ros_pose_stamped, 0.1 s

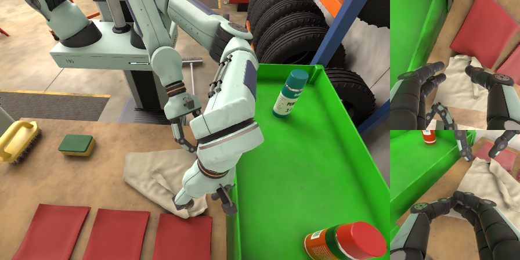R 557 406 833, 60 37 -71, 53 -85 0, 0, tips 0 -7 173, 15 5 177, -15 6 177. L 718 429 859, 2 -11 -99, 54 -83 10, 45, tips 0 35 177, 15 -33 178, -15 -33 178. Camera 872 433 1345, -60 -6 -80, -8 100 -2
right_pose: {position: {x: 0.5567, y: 0.4064, z: 0.8330}, orientation: {x: -0.888, y: -0.255, z: -0.367, w: 0.105}}
right_gripper: {position: 0.0000}
right_thumb: {thumb_x: 0.0000, thumb_y: -0.0068, thumb_z: 0.1731}
right_index: {index_x: 0.0152, index_y: 0.0048, index_z: 0.1768}
right_middle: {middle_x: -0.0152, middle_y: 0.0056, middle_z: 0.1769}
left_pose: {position: {x: 0.7182, y: 0.4291, z: 0.8585}, orientation: {x: 0.958, y: 0.283, z: -0.007, w: 0.055}}
left_gripper: {position: 0.0448}
left_thumb: {thumb_x: 0.0000, thumb_y: 0.0345, thumb_z: 0.1768}
left_index: {index_x: 0.0152, index_y: -0.0330, index_z: 0.1780}
left_middle: {middle_x: -0.0152, middle_y: -0.0325, middle_z: 0.1781}

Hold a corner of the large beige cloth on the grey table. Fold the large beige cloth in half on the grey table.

right_pose: {position: {x: 0.5569, y: 0.4066, z: 0.8257}, orientation: {x: -0.888, y: -0.256, z: -0.367, w: 0.106}}
right_thumb: {thumb_x: 0.0000, thumb_y: -0.0102, thumb_z: 0.1742}
right_index: {index_x: 0.0152, index_y: 0.0066, index_z: 0.1770}
right_middle: {middle_x: -0.0152, middle_y: 0.0082, middle_z: 0.1778}
left_pose: {position: {x: 0.7191, y: 0.4321, z: 0.8584}, orientation: {x: 0.934, y: 0.344, z: -0.009, w: 0.092}}
left_gripper: {position: 0.0451}
left_thumb: {thumb_x: 0.0000, thumb_y: 0.0342, thumb_z: 0.1767}
left_index: {index_x: 0.0152, index_y: -0.0331, index_z: 0.1780}
left_middle: {middle_x: -0.0152, middle_y: -0.0325, middle_z: 0.1779}
